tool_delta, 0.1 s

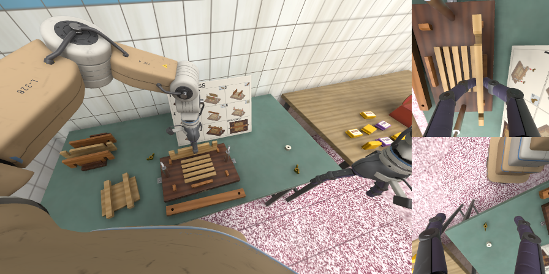R 397 417 144, 0 100 0, -97 0 25, 126, tips 0 -74 146, 0 74 147. L -52 501 339, 0 100 -1, -28 1 96, 6, tips 0 10 145, 0 -12 146. Base. Head 14 52. Camera 596, 0 79 62, 100 0 0

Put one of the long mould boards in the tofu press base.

R500500500 L500500509500500500494t500485492i500525487
